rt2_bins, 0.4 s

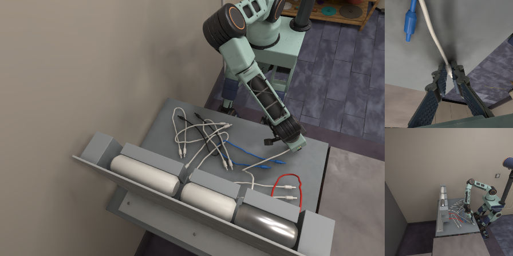R 379 269 23, -29 27 -92, -68 -73 0, 13. Base. Camera 858 149 948, -38 -30 -87, -40 90 -14

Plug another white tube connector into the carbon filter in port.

0 139 115 164 125 127 123 255 128 128 128
